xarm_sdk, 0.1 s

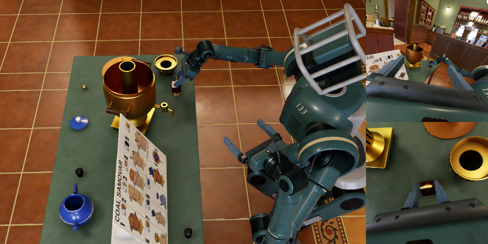R 550 -347 51, 57 4 -82, 7 -100 0, 36. L 325 235 423, 57 -82 -7, -82 -57 3, 110. Base. Camera 474 1080 1462, 2 -65 -76, -100 -3 0
right.set_servo_cartesian([549.9, -347.4, 51.1, 179.9, -34.5, 4.3])
right.set_gripper_position(278)
left.set_servo_cartesian([325.0, 235.1, 422.7, 160.0, -85.7, -35.3])
left.set_gripper_position(850)
base.move(0.0, 0.0, 0.0)

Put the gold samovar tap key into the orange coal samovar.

right.set_servo_cartesian([549.9, -347.4, 54.6, 179.9, -34.5, 4.3])
right.set_gripper_position(6)
